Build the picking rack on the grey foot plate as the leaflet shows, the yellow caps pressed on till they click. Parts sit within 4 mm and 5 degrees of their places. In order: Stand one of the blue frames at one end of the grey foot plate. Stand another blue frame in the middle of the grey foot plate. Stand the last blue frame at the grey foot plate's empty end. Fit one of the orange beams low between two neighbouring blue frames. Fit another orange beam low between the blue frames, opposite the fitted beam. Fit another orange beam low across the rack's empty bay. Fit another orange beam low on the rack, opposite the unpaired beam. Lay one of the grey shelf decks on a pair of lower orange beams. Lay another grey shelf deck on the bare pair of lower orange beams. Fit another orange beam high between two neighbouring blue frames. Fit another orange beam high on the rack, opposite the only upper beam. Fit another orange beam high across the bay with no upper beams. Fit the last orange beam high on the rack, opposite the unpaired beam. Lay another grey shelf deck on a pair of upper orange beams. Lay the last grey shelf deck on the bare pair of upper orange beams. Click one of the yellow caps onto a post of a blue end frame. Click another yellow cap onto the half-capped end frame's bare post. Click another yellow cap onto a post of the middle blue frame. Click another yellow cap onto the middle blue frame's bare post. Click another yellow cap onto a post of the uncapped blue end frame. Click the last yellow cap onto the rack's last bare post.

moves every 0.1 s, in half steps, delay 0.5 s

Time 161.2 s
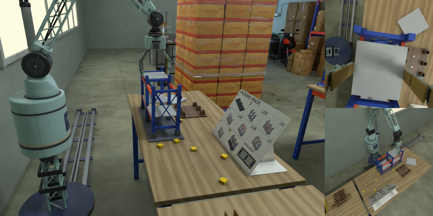C522 R489593632500600500598500521151e407427606

R500512500
R500506500
hold
hold
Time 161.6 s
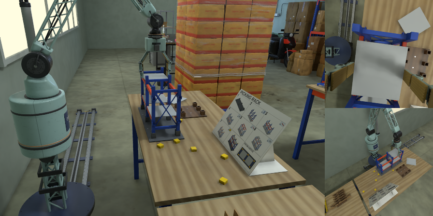C522 R489596632500600500598500521151e409428606

R500502500500500500517
hold
hold
hold
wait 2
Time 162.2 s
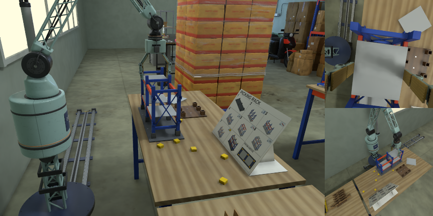C522 R489598632500600500598500521151e411429607

hold
hold
R500484502
R502468506500502500500
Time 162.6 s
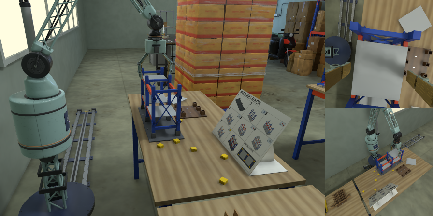C522 R489598632500600500598500521168e411429607

R516458527500510500500
R534458551500518500500
R547466576500524502500
R550474590500530500500
R547486600500534500500
R541498607502534500500
